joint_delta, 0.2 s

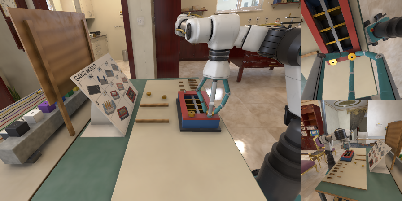R joints 112 39 -93 123 -77 89 142, 377 -67 90, 0 0 -100, -52 85 0, 26, tips 0 -19 198, 17 10 199, -17 9 198. Torso joints 256. Base. Camera 641 392 417, -7 -88 -47, -99 12 -6

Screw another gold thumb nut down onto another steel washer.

R477497525501488520174504t500498501i502500500m498501500 T501 B500500500
